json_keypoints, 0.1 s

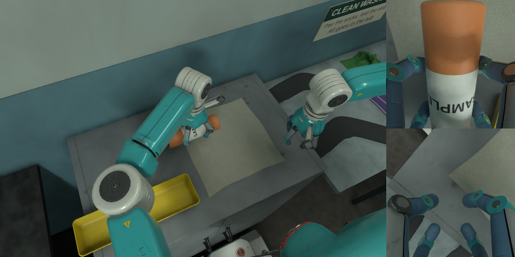R 373 -197 115, -4 0 -100, 100 2 -4, 41, tips 0 -28 123, 28 0 123, 0 27 123, -28 0 123. L 534 67 88, -1 0 -100, -69 -73 1, 72, tips 0 44 123, 40 0 123, 0 -41 123, -42 0 123. Camera 176 240 771, 46 -22 -86, -41 -91 2
{"right": {"points": [378.0, -197.7, 235.1, 342.4, -197.6, 116.4, 403.8, -196.6, 114.0], "thumb": [0.0, -27.7, 123.1], "index": [27.6, 0.0, 123.3], "middle": [0.0, 27.2, 123.3], "ring": [-27.7, 0.0, 123.3]}, "left": {"points": [535.1, 67.4, 207.5, 502.6, 34.0, 87.8, 565.4, 100.7, 87.2], "thumb": [0.0, 43.5, 123.0], "index": [40.2, 0.0, 122.9], "middle": [0.0, -41.5, 123.0], "ring": [-41.9, 0.0, 122.9]}}

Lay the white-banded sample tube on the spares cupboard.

{"right": {"points": [377.8, -197.8, 235.0, 342.1, -197.7, 116.4, 403.9, -196.6, 113.9], "thumb": [0.0, -27.8, 123.1], "index": [27.3, 0.0, 123.4], "middle": [0.0, 27.5, 123.4], "ring": [-27.4, 0.0, 123.4]}, "left": {"points": [514.7, 17.1, 207.0, 487.0, -10.6, 87.3, 540.1, 44.8, 86.8], "thumb": [0.0, 33.8, 122.1], "index": [23.8, 0.0, 119.5], "middle": [0.0, -23.5, 120.0], "ring": [-24.4, 0.0, 119.9]}}
